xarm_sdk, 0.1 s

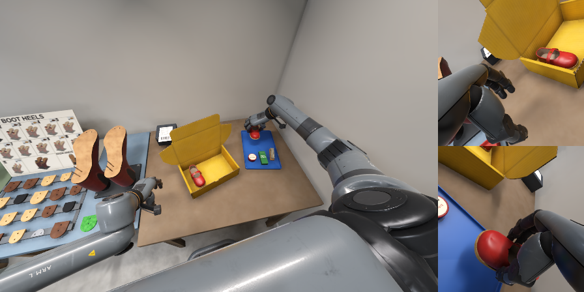R 640 -400 100, 23 -12 -97, 33 94 -4, 46, tips 17 14 124, 26 76 125, 6 79 125, -15 74 121. L 391 155 138, 0 1 -100, -98 21 0, 62, tips 17 -8 123, 27 -86 124, 6 -86 125, -16 -87 121. Base. Head -17 52. Camera 122 -23 714, 59 -18 -78, -30 -95 0
right.set_servo_cartesian([640.4, -400.4, 100.2, -177.6, 14.8, 161.6])
right.set_gripper_position(412)
right.move_thumb(17.4, 14.3, 123.8)
right.move_index(26.2, 75.7, 124.5)
right.move_middle(5.6, 78.8, 124.7)
right.move_ring(-15.0, 74.0, 120.6)
left.set_servo_cartesian([390.8, 154.8, 137.8, 180.0, 0.4, -101.9])
left.set_gripper_position(547)
left.move_thumb(17.1, -7.5, 123.3)
left.move_index(27.1, -85.8, 124.4)
left.move_middle(5.6, -86.0, 124.5)
left.move_ring(-16.2, -86.7, 120.8)
base.move(0.0, 0.0, 0.0)
head.move(-17.3, 51.7)

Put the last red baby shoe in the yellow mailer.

right.set_servo_cartesian([640.3, -400.3, 101.3, -177.7, 14.5, 161.6])
right.set_gripper_position(284)
right.move_thumb(18.2, 30.8, 121.7)
right.move_index(25.3, 67.9, 123.4)
right.move_middle(5.6, 72.1, 123.5)
right.move_ring(-15.1, 71.5, 120.6)
left.set_servo_cartesian([391.0, 155.1, 137.7, 180.0, 0.4, -101.9])
left.move_thumb(17.2, -7.6, 123.4)
left.move_index(26.7, -86.0, 124.4)
left.move_middle(5.6, -86.1, 124.6)
left.move_ring(-16.2, -86.9, 121.1)
head.move(-17.1, 51.6)
